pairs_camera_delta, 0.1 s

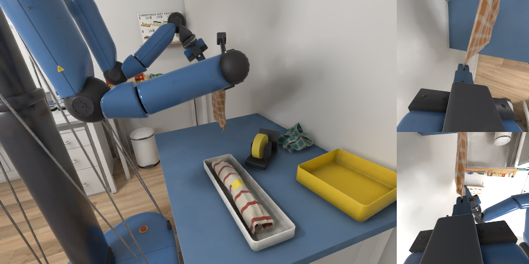R 71 -187 672, -3 -19 98, -94 34 4, 2. L 43 -282 896, 58 71 40, -80 58 14, 2. Base. Camera 397, -10 -90 -42

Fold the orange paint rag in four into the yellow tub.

R: position x=-2 y=+3 z=-4 rotation rx=-0.7 ry=-0.2 rz=-1.2 grip=-2 | L: position x=+1 y=-2 z=+5 rotation rx=+0.3 ry=-0.3 rz=+0.2 grip=-2
